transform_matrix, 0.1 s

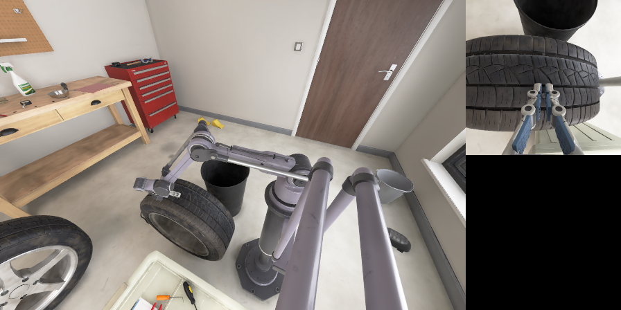R 534 77 686, -9 -49 -86, -99 -2 12, 6. Camera 36 403 1396, 33 -69 -64, -90 -43 0
matrix: 0.078 -0.993 -0.093 0.534 -0.869 -0.022 -0.494 0.077 0.488 0.119 -0.864 0.686; gripper: 0.006

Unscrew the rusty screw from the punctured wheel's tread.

matrix: 0.095 -0.993 -0.072 0.535 -0.870 -0.048 -0.491 0.077 0.484 0.109 -0.868 0.676; gripper: 0.000
